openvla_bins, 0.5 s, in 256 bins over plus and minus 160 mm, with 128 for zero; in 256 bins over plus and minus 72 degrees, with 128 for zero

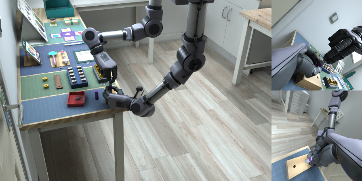R -123 -54 1465, 0 85 53, 77 34 -54, 5, tips 15 38 125, 21 57 125, 5 59 126, -11 40 65, -27 38 59. L -122 -10 1484, -34 -50 80, 94 -17 29, 9, tips 15 -35 124, 22 -59 126, 5 -59 125, -12 -43 55, -28 -40 51. Base. Camera 854, 1 -85 -53

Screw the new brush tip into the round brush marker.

130 129 127 128 208 178 0 128 134 126 128 125 127 128 127 127 128 128 124 128 128 125 128 128 128 128 128 128 0 128 128 128 128 128 128 128 128 128 128 128 128 128 128 128 128 128 128
